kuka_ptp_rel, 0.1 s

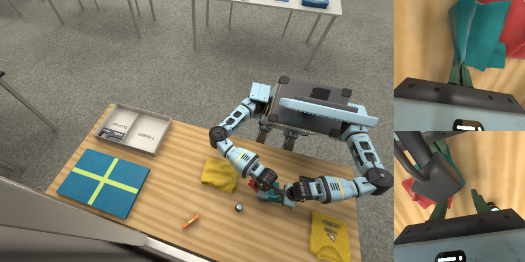R joints 124 31 -83 95 95 -89 -25, 542 -104 88, 1 15 -99, 100 -1 0, 55. L joints 132 16 -103 91 101 -72 -19, 522 9 28, -1 -14 -99, -100 1 1, 4. Torso joints 311. Base. Camera 908 -321 1136, -51 -19 -84, -32 95 -2

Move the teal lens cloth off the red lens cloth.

L: PTP_REL {A1 -0.23, A2 0.51, A3 0.09, A4 -0.79, A5 0.05, A6 -0.26, A7 -1.27}
L: GRIP(1.0)
